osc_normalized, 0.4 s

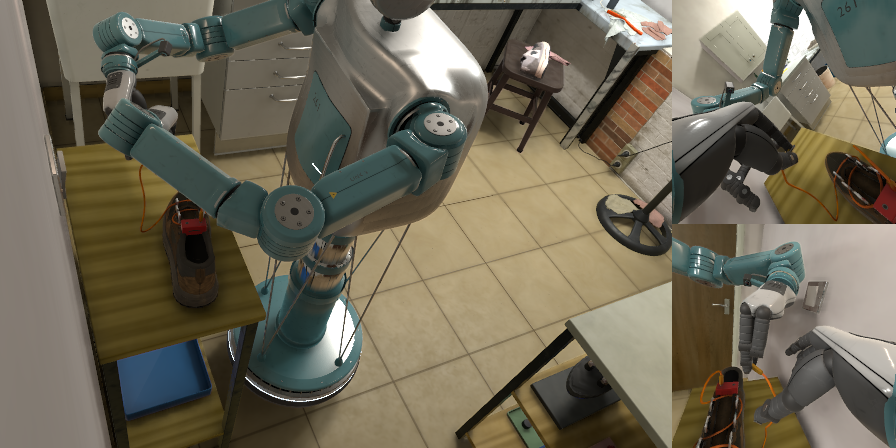R 481 -35 274, -30 54 -79, 59 75 30, 64, tips 15 -6 124, 15 102 125, 6 44 74. L 441 -5 277, -13 -19 -97, 40 89 -22, 0, tips 15 -36 124, 16 -55 125, 7 -44 64. Base. Camera 604 781 1010, -42 -54 -73, -89 38 23

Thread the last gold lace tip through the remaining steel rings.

[-0.001, -0.004, -0.031, -0.072, 0.014, 0.022, 0.34, -0.001, 0.099, 0.003, 0.000, -0.118, 0.002, 0.000, 0.000, 0.000, -0.003, -0.014, -0.065, 0.023, -0.142, -0.008, 1.00, 0.000, 0.000, 0.000, 0.000, 0.000, 0.000, 0.000, 0.000, 0.000, 0.000, 0.000, 0.000]
